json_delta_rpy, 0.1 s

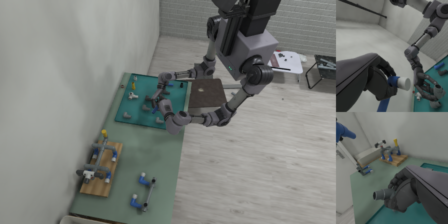R 449 -83 151, -10 79 -61, 99 6 -8, 27, tips 15 23 124, 22 64 125, 5 66 125, -12 42 56, -28 39 51. L 479 16 331, 19 -70 -69, 26 71 -65, 26, tips 10 -27 123, 22 -65 126, 5 -71 127, -12 -43 55, -28 -41 51. Base. Camera 766 786 1428, -23 -53 -82, -93 36 3

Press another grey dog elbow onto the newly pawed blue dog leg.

{"right": {"position": {"x": 8.5, "y": 13.1, "z": 14.4}, "rotation": {"roll": 6.3, "pitch": 3.0, "yaw": -1.1}, "grip": 0.13}, "left": {"position": {"x": -5.8, "y": -9.3, "z": 5.7}, "rotation": {"roll": -4.1, "pitch": -2.8, "yaw": -2.3}, "grip": 0.12}}
